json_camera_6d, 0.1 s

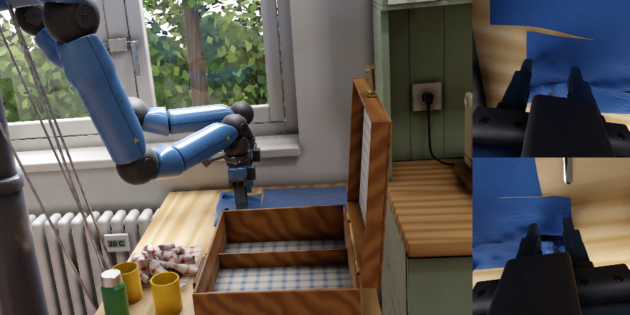R 16 134 1685, 10 95 28, -9 29 -95, 32. L 35 85 1857, 9 96 28, -11 29 -95, 48. Base. Camera 659, -10 -95 -28
{"right": {"position": [0.016, 0.134, 1.685], "rotation": [0.992, -0.066, -0.112, -0.088, 0.291, -0.952], "gripper": 0.032}, "left": {"position": [0.035, 0.085, 1.857], "rotation": [0.990, -0.058, -0.128, -0.106, 0.290, -0.951], "gripper": 0.048}, "base": [0.000, 0.000, 0.000]}

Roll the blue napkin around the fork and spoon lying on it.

{"right": {"position": [0.036, 0.146, 1.688], "rotation": [0.992, -0.069, -0.104, -0.080, 0.291, -0.953], "gripper": 0.032}, "left": {"position": [0.059, 0.096, 1.855], "rotation": [0.990, -0.062, -0.129, -0.106, 0.290, -0.951], "gripper": 0.048}, "base": [0.000, 0.000, 0.000]}
